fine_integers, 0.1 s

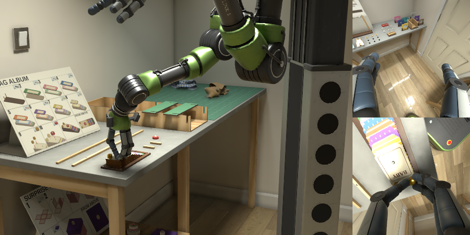R 486 -102 49, 0 1 -100, -69 73 0, 4, tips 0 -12 145, 12 10 146, -12 9 145. L 489 419 523, 76 31 -57, 38 -92 1, 126, tips 0 75 145, 12 -74 147, -12 -74 147. Base. Camera 447 1435 547, -9 -97 -24, -100 10 0
48609,-10189,4860,-11568,29135,123,438,0,-1191,14462,1152,1034,14594,-1152,880,14528,48936,41879,52285,-25876,-5234,-13652,12610,0,7517,14544,1151,-7409,14653,-1152,-7409,14653,0,0,0

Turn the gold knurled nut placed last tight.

48494,-10222,4699,-7002,30556,101,0,0,432,13706,1151,-330,14018,-1152,-171,14058,48956,41888,52278,-25875,-5231,-13650,12610,0,7519,14542,1151,-7410,14652,-1152,-7410,14652,-14,-11,-1
